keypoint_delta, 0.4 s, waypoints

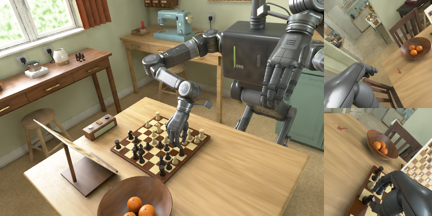R 1 663 777, 0 100 1, -66 0 -75, 22, tips 15 28 124, 24 66 125, 6 65 125, -10 40 66, -21 39 59. L 255 316 541, 0 100 0, 67 0 75, 96, tips 15 12 123, 21 -106 124, 4 -106 125, -13 -107 122, -28 -104 102. Base. Camera 1496, -6 53 85, 99 12 0

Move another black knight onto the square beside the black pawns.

R500524500494500493506500506t500505500i500495500m500496500r500500499l500500500 L500500500499500501499500501 B500500500
